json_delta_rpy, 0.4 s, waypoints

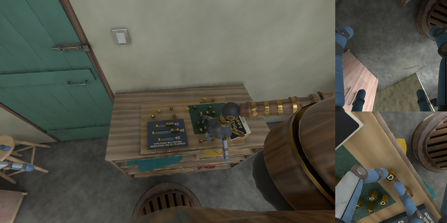R 368 -391 54, 0 0 -100, 0 100 0, 27, tips 0 -23 179, 146 0 157, 0 23 179, -146 0 157. L 365 555 300, 0 0 -100, 0 -100 0, 195, tips 0 110 179, 110 0 179, 0 -110 179, -110 0 179. Base. Head -16 55. Camera 102 -19 846, 55 -16 -82, -28 -96 0

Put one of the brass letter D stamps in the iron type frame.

{"right": {"position": {"x": 0.0, "y": 0.0, "z": -14.0}, "rotation": {"roll": 0.0, "pitch": 0.0, "yaw": 0.5}, "grip": 0.00, "thumb": {"thumb_x": 0.0, "thumb_y": 9.6, "thumb_z": 0.1}, "index": {"index_x": -0.1, "index_y": 0.0, "index_z": 0.1}, "middle": {"middle_x": 0.0, "middle_y": -8.7, "middle_z": 0.2}, "ring": {"ring_x": 0.2, "ring_y": 0.0, "ring_z": 0.3}}, "left": {"position": {"x": 0.2, "y": 0.4, "z": -0.2}}, "base": {"forward": 0.1, "left": -0.4, "turn_left": 0.0}, "head": {"pan": 0.1, "tilt": 0.0}}
